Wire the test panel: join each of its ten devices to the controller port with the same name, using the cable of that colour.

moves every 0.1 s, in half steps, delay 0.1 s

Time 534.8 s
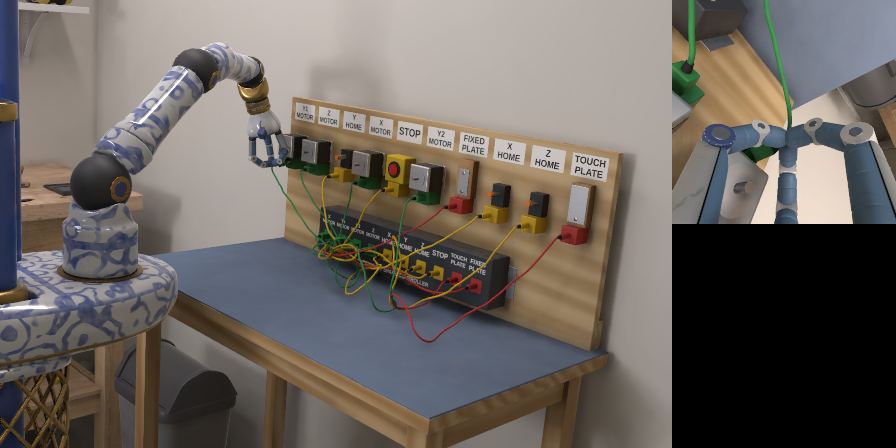C513 R465589795528594519413517546000t500495633i508505631m495508634e428528705

R511498507516490511500
R510498505532478525500
R513496502537474533500
R511496503534476536500e574504438
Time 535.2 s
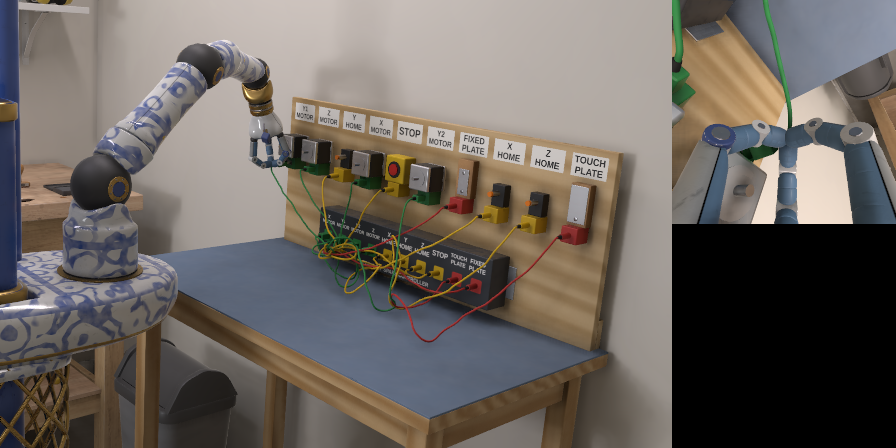C513 R465589795518594530409505540000t500495633i508505631m495508634e433524699

R508496505521484527500
R507494503508492516500
R497498499501496509500t500508494
R491502494494500501500
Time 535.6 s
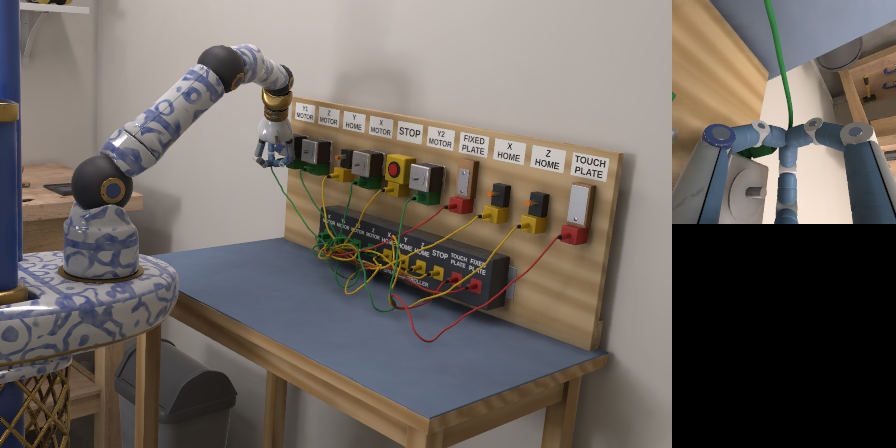C513 R465588795496589545406482528000t500495634i508505631m495508634e443525690

R484504486479504489500
R482506485464508480500t500506495i497498498m509491493
R485506491458512474500t500507495i496497497m509490492
R490506495460512473500t500508494i495497496m510490491
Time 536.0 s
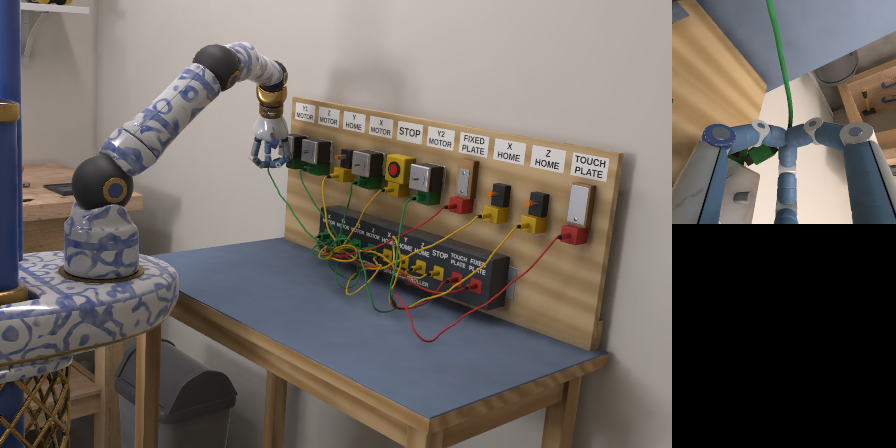C513 R463589793501593536406489531000t500495634i508505631m495507634e438525695

R492502495475508482500t500509493i494497495m511490490
hold
R501500497496500498500t500508494i495497496m510490491
Rt500506496i498499499m507492494
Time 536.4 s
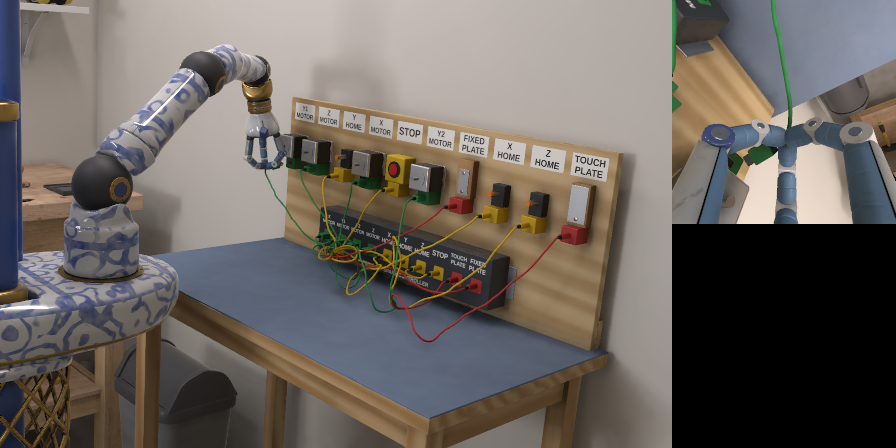C513 R461590791516598513408510538000t500495634i508504631m495507634e431529704

Rt500505496i499499499m506493495
hold
hold
hold
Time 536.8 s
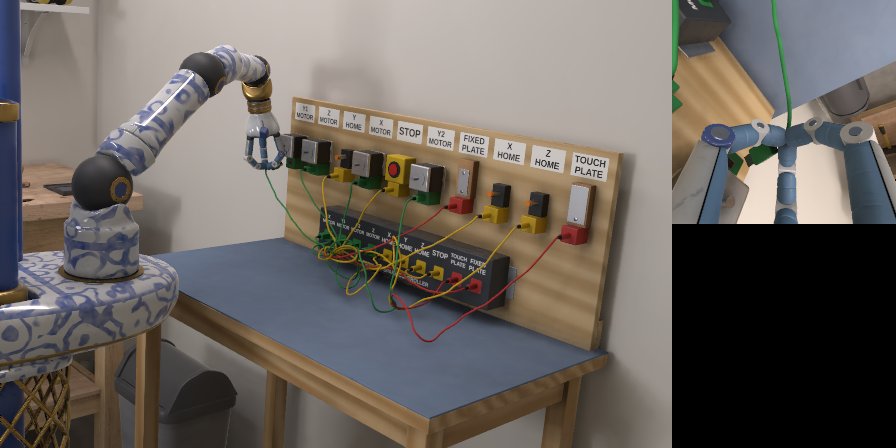C513 R461590791516598513408511537000t500495634i508505631m495507635e431530705

hold
hold
hold
hold
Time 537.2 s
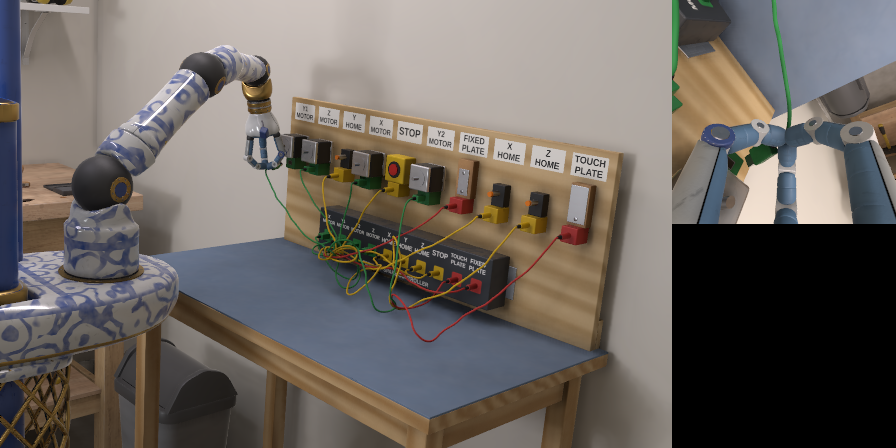C513 R461590791516598513408511537000t500495634i508505631m495507635e431530705

hold
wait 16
R503498498 B500501500
R504498495 B500502500
R505500492 B500504500
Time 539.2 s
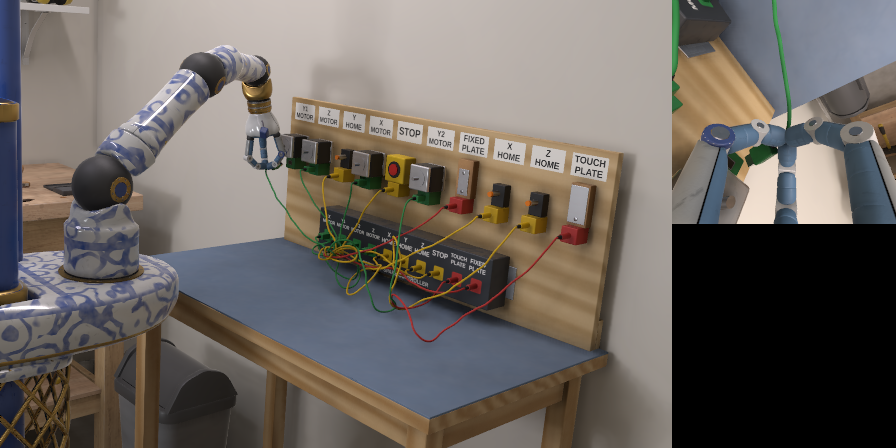C513 R461590791516598513408511537000t500494634i509505631m495507635e431530705

R508500490 B500506500
R512500488 B500508500
R512500485 B500510500
R514498484 B501511500
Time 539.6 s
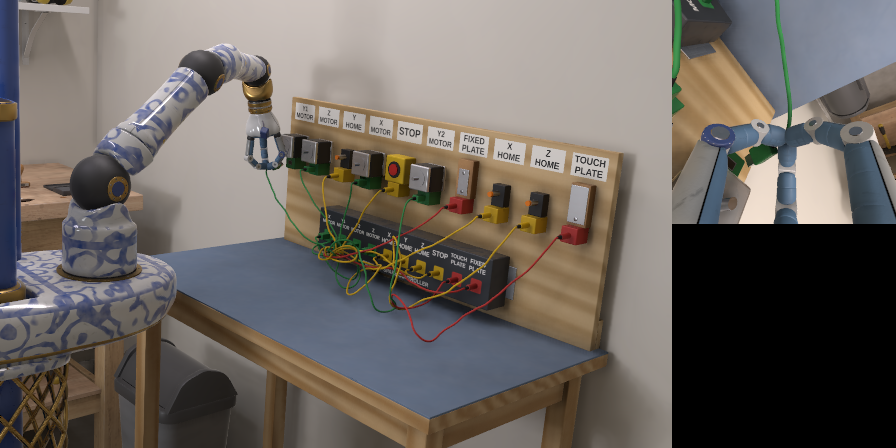C513 R462590791516598512408511537000t500494634i509505631m495507635e430528705

R515498482 B501512500
R518500480 B500513500
R520498478 B500514500
R520498476 B500515501
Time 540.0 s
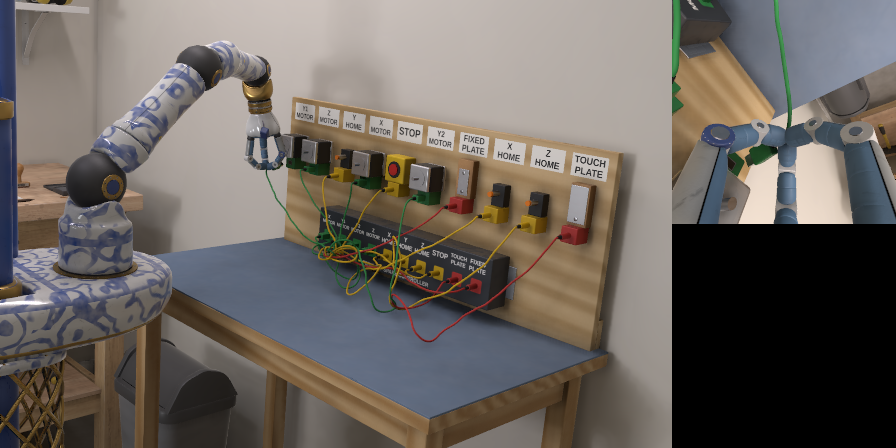C513 R462591791516598512408511537000t500494634i509505631m495507635e429526705

R520500476 B501516501
R520500476 B501517500
R520498476 B500517500
R522500475 B500516500
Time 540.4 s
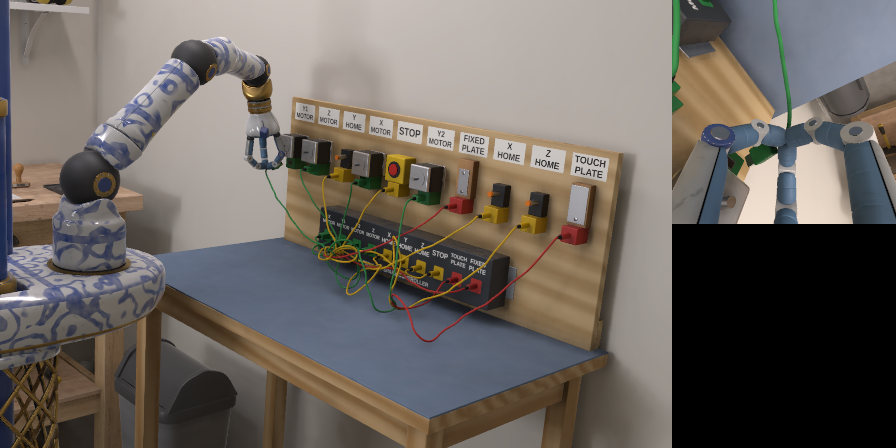C513 R461590791516598513408511537000t500494634i509505631m495507635e426523706

R522498475 B500516500
R523498476 B501516500
R521498477 B501515500
R517500478 B500514500
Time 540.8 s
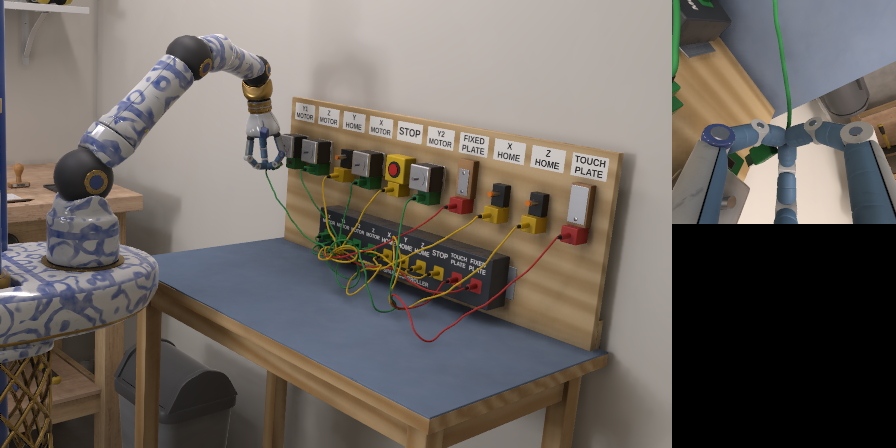C513 R461590791516598513408511537000t500494634i509505631m495507635e423521708

R519500477 B500514500
R516498481 B500513501
R514500484 B501511501
R512500485 B500509500
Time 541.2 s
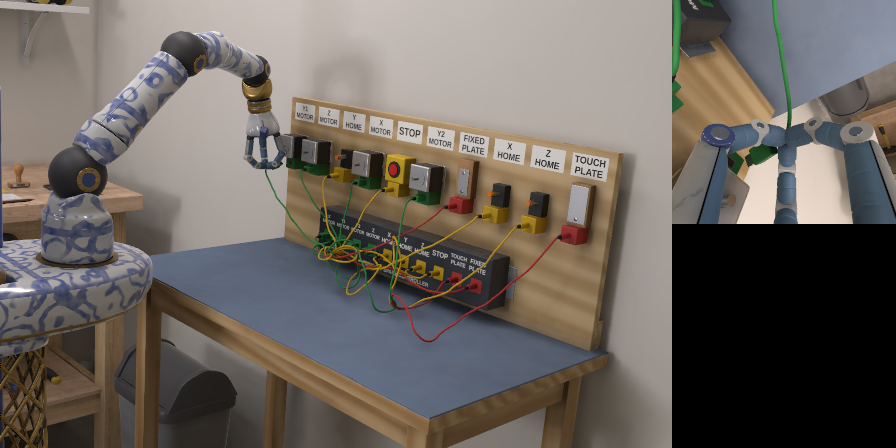C513 R461590791516598513408511537000t500494634i509505631m495507635e420520709

R512498488 B500508500
R508500490 B500507500
R505500492 B500505500
R506500494 B500503500
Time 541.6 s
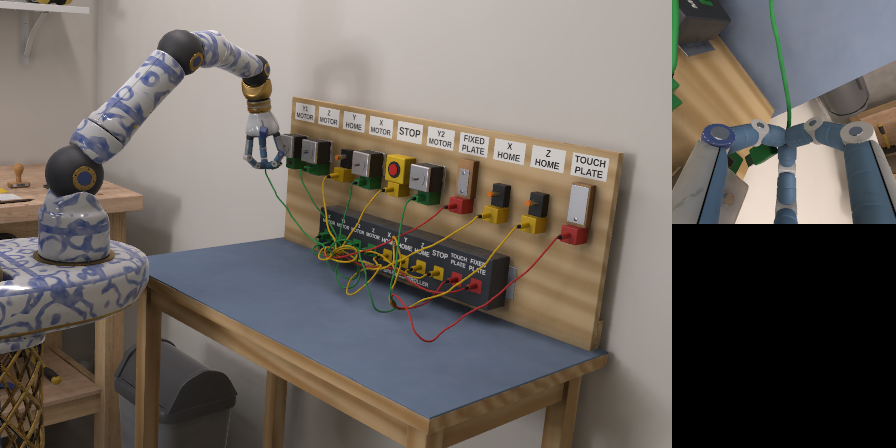C513 R461590791516598513408511537000t500494634i509505631m495507635e418519710

hold
hold
hold
hold
Rt500506495i497499498m508492493
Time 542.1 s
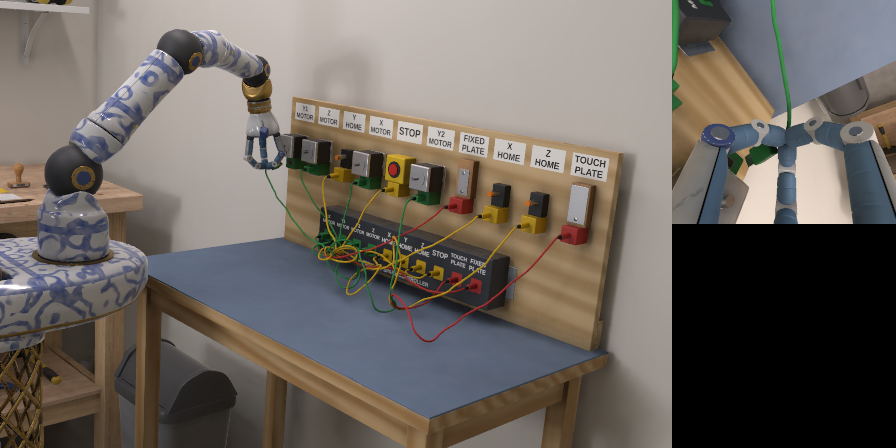C513 R461590791516598512408511537000t500494634i509505631m495507635e418519710

Rt500509493i493497495m511490490
R500498500495502496500t500511491i491495493m514488487
R500496500490502492500i491495493
R500494500481506484500
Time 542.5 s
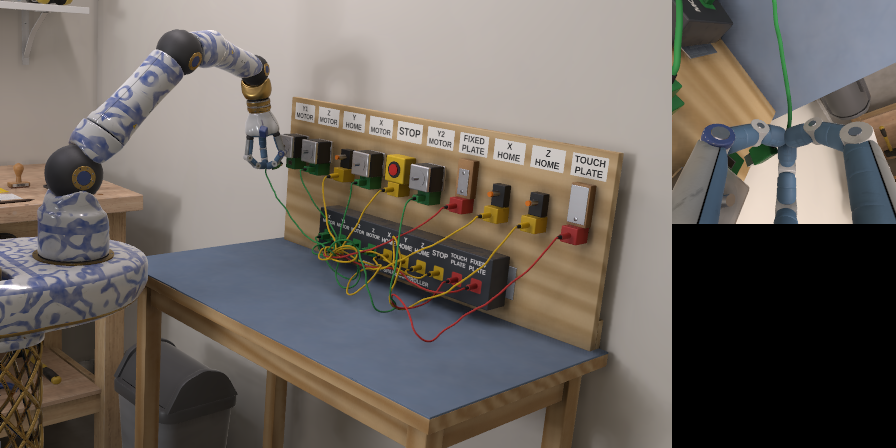C513 R461590791518598510408513538000t500495634i508504631m495507634e417519711

R502492499472508477500
R500492500470508474500t500512491i490495492m515487486
R498494501470508474500t500514489i488493490m518486483
R500494500471508476500t500516487i485492487m520485480
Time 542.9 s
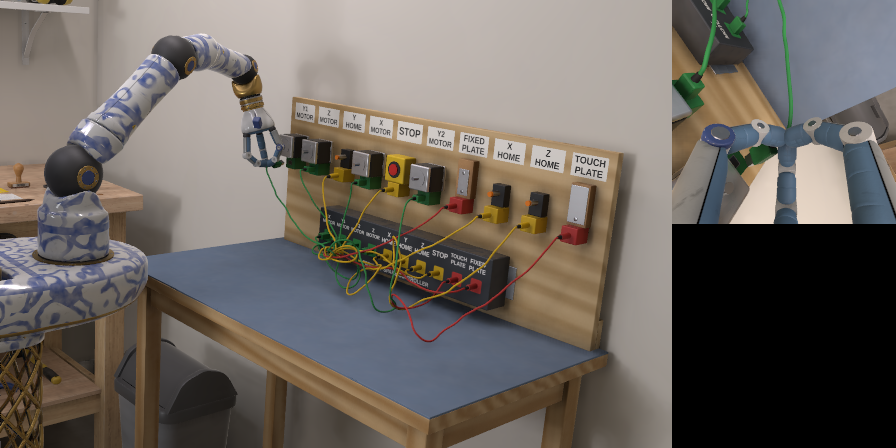C513 R462589790533594490414535538000t500495634i508504631m495507634e413522720

R500496500475508478500t500517485i483491485m522484477
R500498500481506484500t500519483i481489482m524483473
R500498500488504491500i482490482m523483474
R500498500t500517486i484491485m521484478
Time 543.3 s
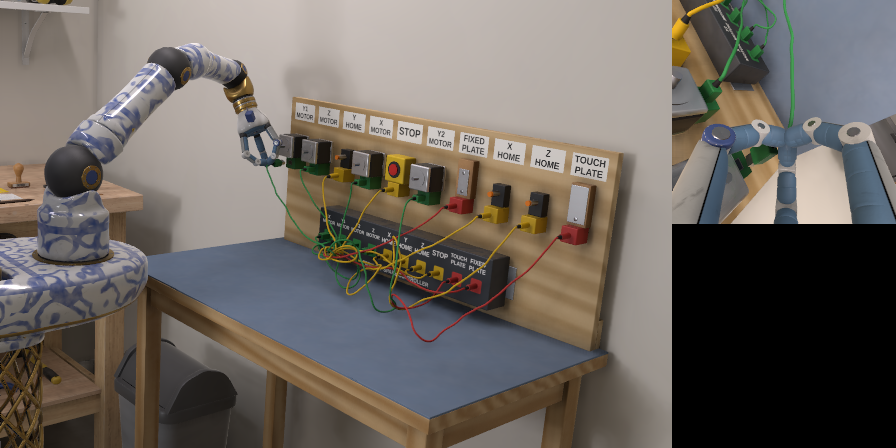C513 R462588790544586474421550535000t500495634i507504631m495507634e409529729

R500498500499500498500t500513489i488493489m517486483
Rt500511491i491495492m514488487
hold
R500500500499500498500
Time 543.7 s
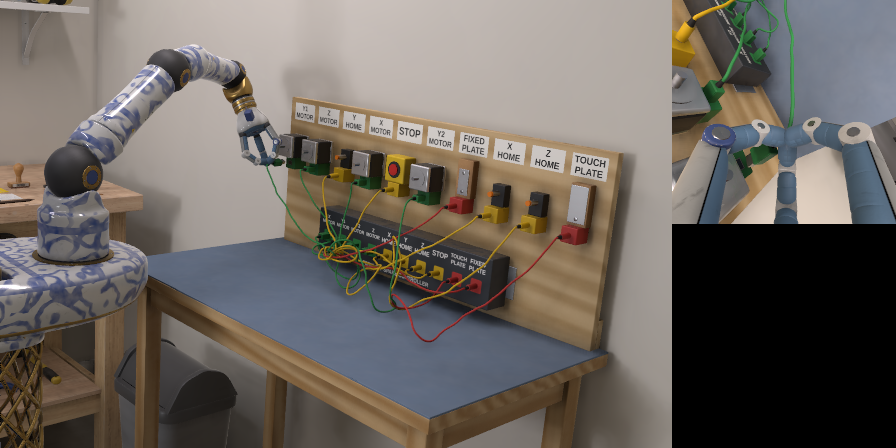C513 R462587790545585472422553534000t500495634i507504631m495507634e408530731

R504502502497502495500
R507502507496502493500
R507502512495502491500
R508500509494502490500
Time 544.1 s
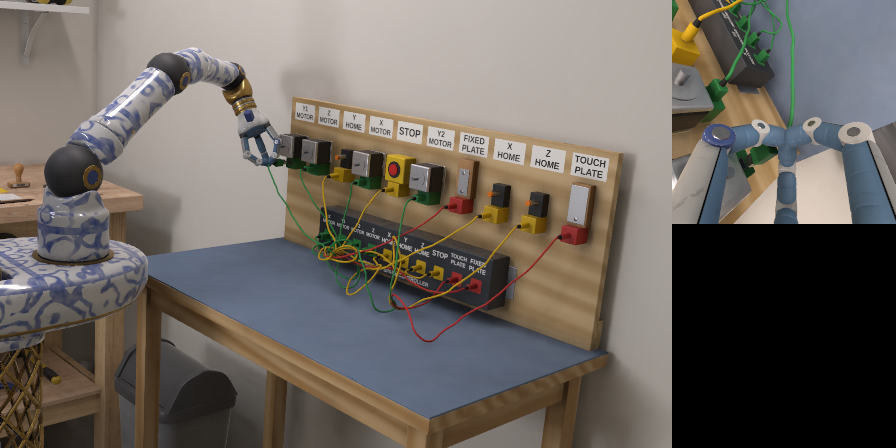C513 R463587791547583470424555534000t500495634i507504631m495507634e407532733

R504500507495502491500
R503500505496502493500
R504500502
hold
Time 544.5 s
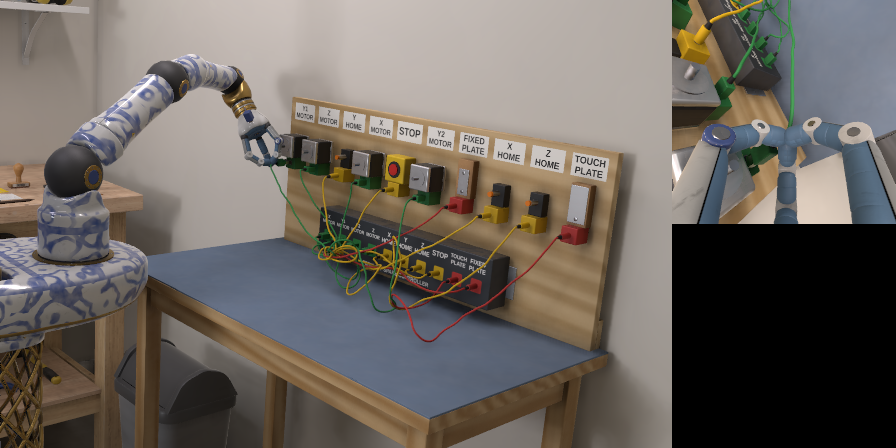C513 R464588792552579466428561533000t500495634i507504631m495507634e406537737

hold
hold
R501498502
R504498502
R507500503
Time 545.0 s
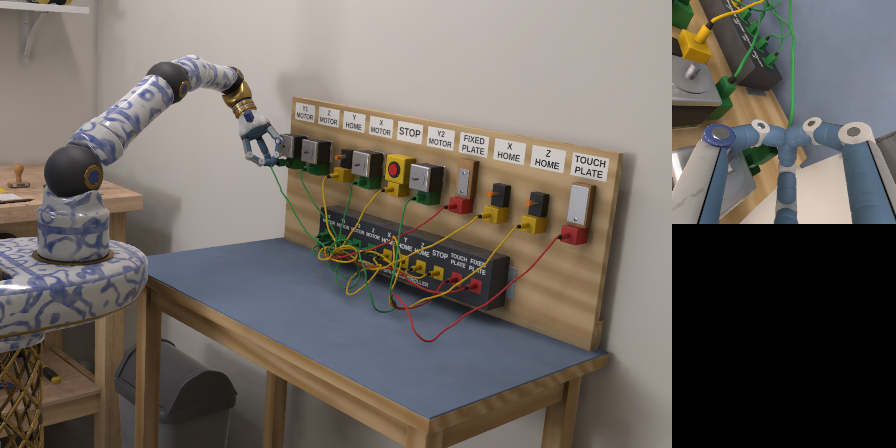C513 R465588793552578466428562533000t500495634i507504631m495507634e406538737

R505500504
R505502504
R505502504
R505502504
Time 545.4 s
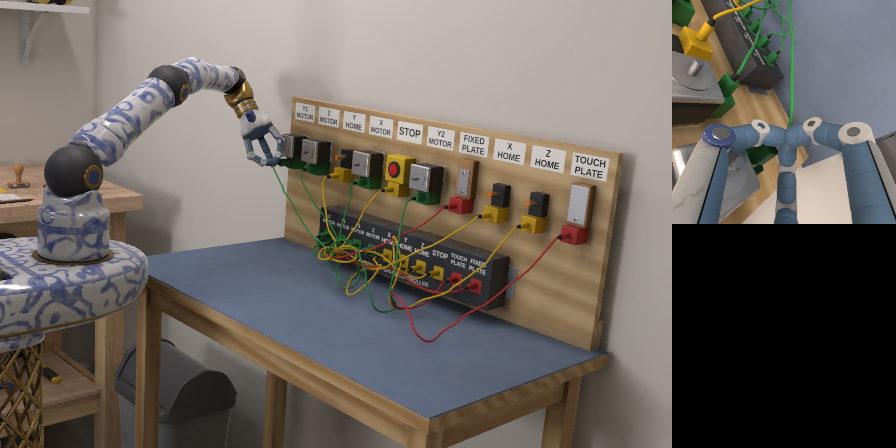C513 R466588793552578466428562533000t500495634i508504631m495507634e407540738

R506500506t500512490i490494491m516487485
Rt500514488i487493488m518486482
Rt500516486i485492486m520484479
Rt500518484i483491483m522483476
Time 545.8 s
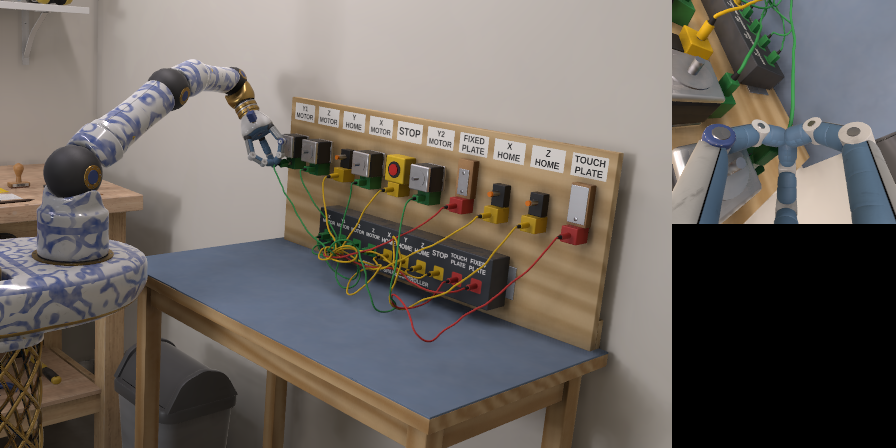C513 R466588794552578466428562533000t500495634i507504631m495507634e407541739

Rt500519483i481489481m524482473
Rt500521481i479488478m526481470
hold
hold
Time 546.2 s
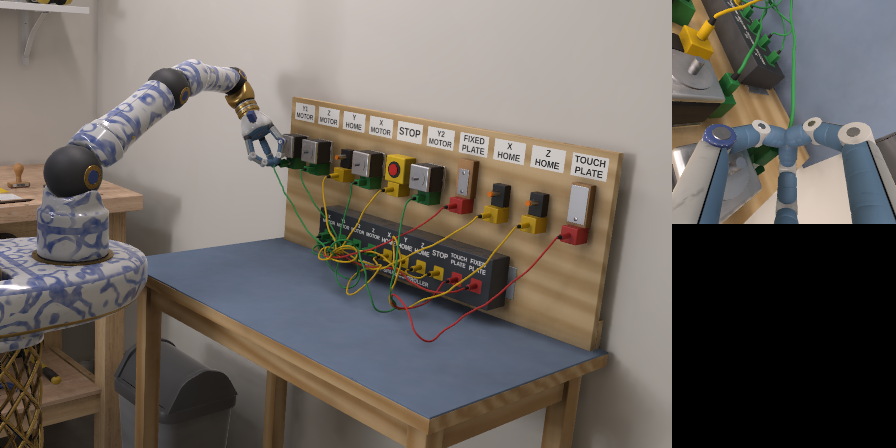C513 R466588794552578466428562533000t500496634i507504631m495507634e407541739

hold
hold
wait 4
Ri479488477
hold
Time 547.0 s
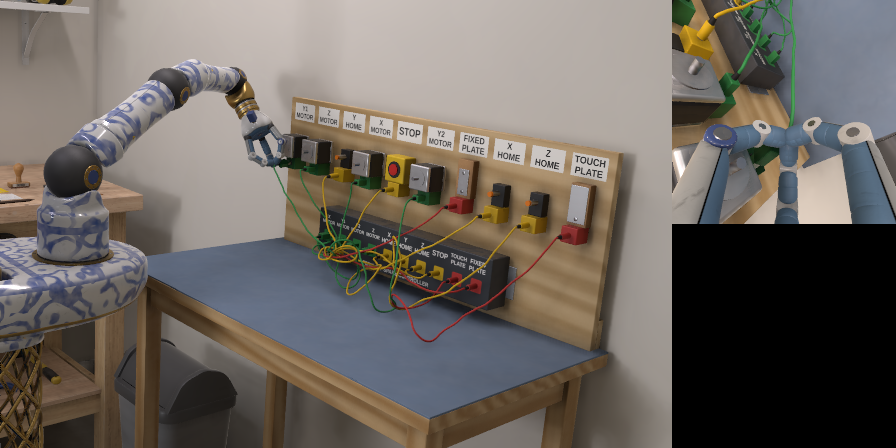C513 R466588794552578466428562533000t500496634i507504632m496508634e407541739

hold
hold
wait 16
R501500502
R499500498
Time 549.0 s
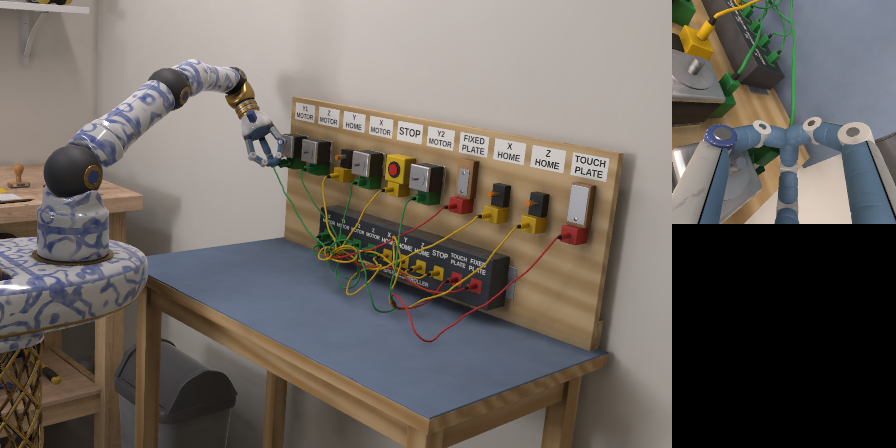C513 R466588794552578466428562533000t500496634i508504632m496508634e407541739

R498498497
R497498495
R495498496t500517484i482490481m522482476
Rt500514488i486492487m518484482
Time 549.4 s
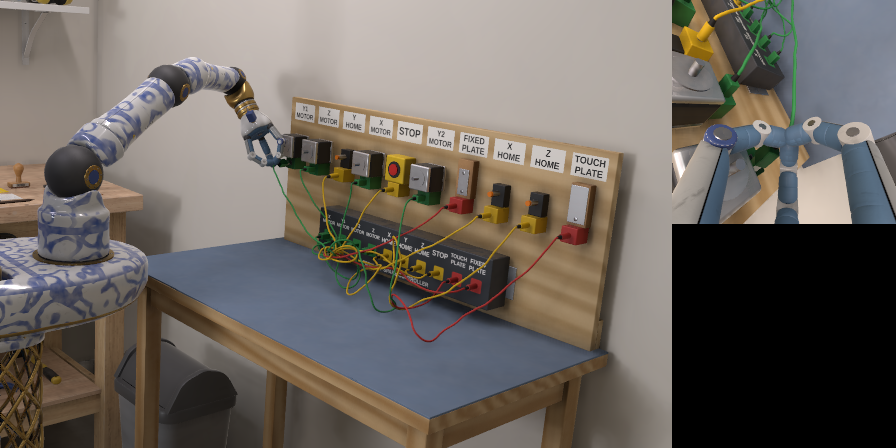C513 R466588793552578466428562533000t500496634i508504632m496508634e407539738

Rt500511491i490495491m514486487
hold
R499500498
R493500493
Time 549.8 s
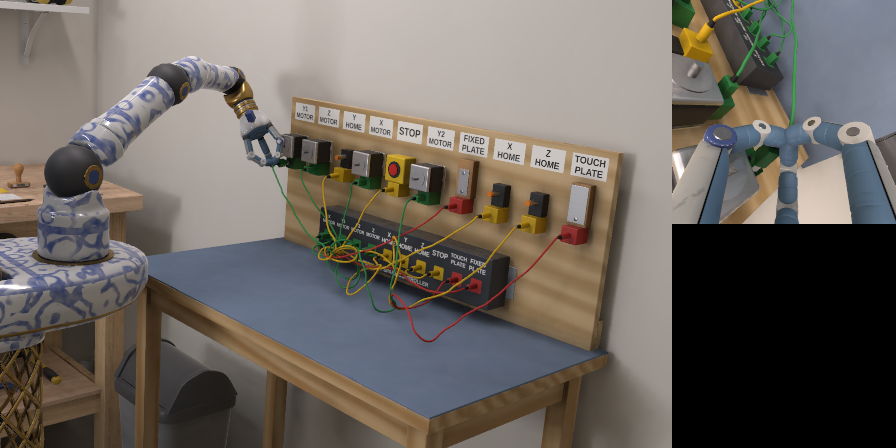C513 R465588793552578466428562533000t500496634i508504632m496508634e407538737

R483502484
R473504475
R467508469501498502500
R464514464501484506500t500513489i487493488m516485484
